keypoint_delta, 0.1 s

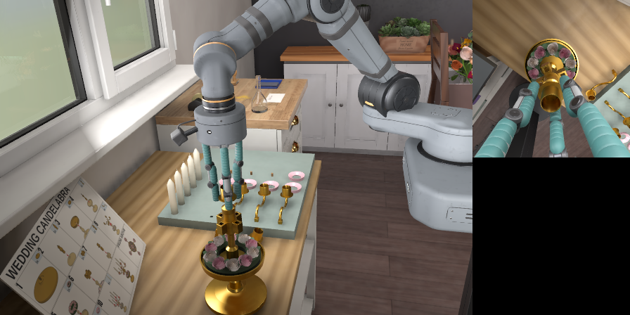R -50 470 794, 0 100 -1, -92 1 40, 38. Camera 746, -3 43 90, 100 7 0

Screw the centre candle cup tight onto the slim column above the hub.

R500500500489500503511500496
